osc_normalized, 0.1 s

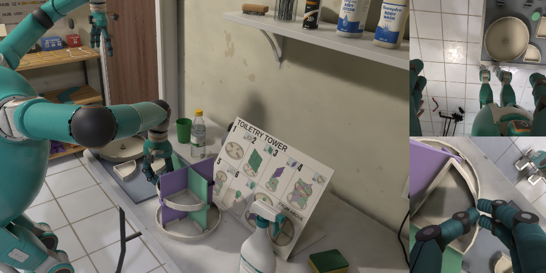R 371 -392 892, -4 1 -100, -69 72 3, 0, tips 0 -6 144, 12 6 146, -12 6 146. L 473 186 1164, 0 0 -100, 0 -100 0, 126, tips 0 75 145, 12 -74 147, -12 -74 147. Base. Camera -109 -1228 1571, 55 69 -48, 79 -61 2

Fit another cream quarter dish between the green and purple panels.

[0.006, -0.003, -0.006, 0.000, 0.000, 0.000, 1.00, 0.000, 0.000, 0.000, 0.000, 0.000, 0.000, 0.000, 0.000, 0.000, 0.000, 0.000, 0.000, 0.000, 0.000, 0.000, -1.00, 0.000, 0.000, 0.000, 0.000, 0.000, 0.000, 0.000, 0.000, 0.000, 0.000, 0.000, 0.000]
